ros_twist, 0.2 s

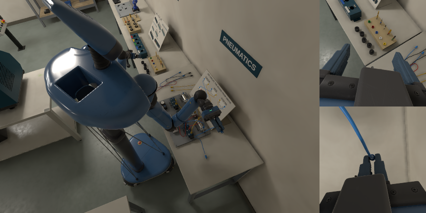R 220 -598 1275, -48 -87 -13, 87 -49 6, 12. L 504 371 1137, 72 26 -64, 34 -94 0, 94. Base. Camera -265 -687 2134, 39 43 -82, 63 -77 -10

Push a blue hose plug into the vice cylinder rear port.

right_twist: {linear: {x: 0.185, y: 0.067, z: -0.168}, angular: {x: 0.10, y: -0.56, z: 0.13}}
right_gripper: {position: 0.000}
left_twist: {linear: {x: 0.000, y: 0.000, z: 0.000}, angular: {x: 0.00, y: 0.00, z: 0.00}}
left_gripper: {position: 0.094}
cmd_vel: {linear: {x: 0.000, y: 0.000}, angular: {z: 0.00}}
